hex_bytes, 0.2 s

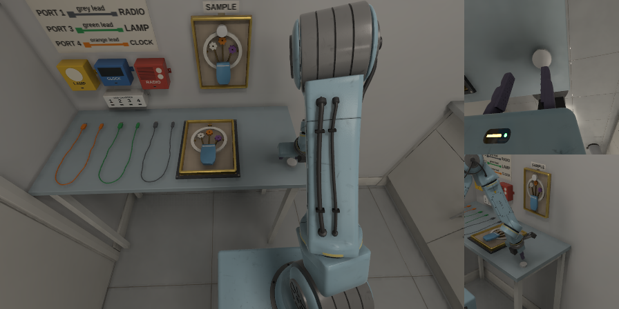R 229 608 475, -1 95 33, 100 0 3, 47. Camera 670, 0 78 62, 100 0 0

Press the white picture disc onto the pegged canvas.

7C58BC87B800800800595
